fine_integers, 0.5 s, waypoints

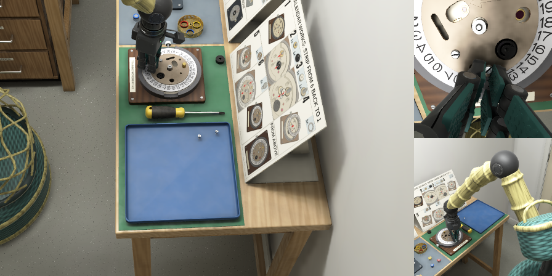R 653 -247 57, -7 4 -100, -55 -83 1, 8. Camera 476 -1299 1396, 18 50 -85, 97 -23 7
65327,-24693,5695,-29873,8992,1284,768

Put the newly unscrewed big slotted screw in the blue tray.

65466,-24834,7193,-29923,8890,1186,0
